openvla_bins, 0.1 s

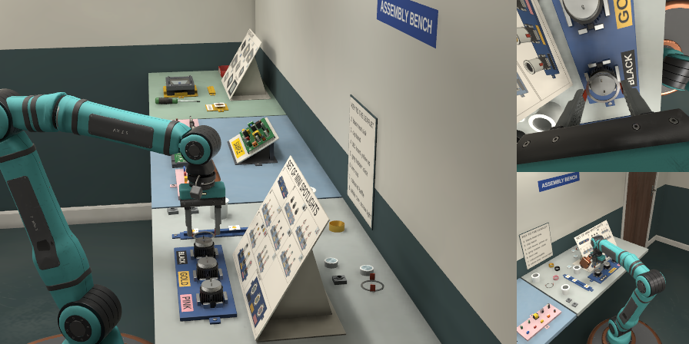R -138 148 1958, 1 95 32, -99 5 -13, 59. Base. Camera 858, -1 -95 -33

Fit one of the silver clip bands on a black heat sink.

128 129 129 128 128 128 118 128 128 128
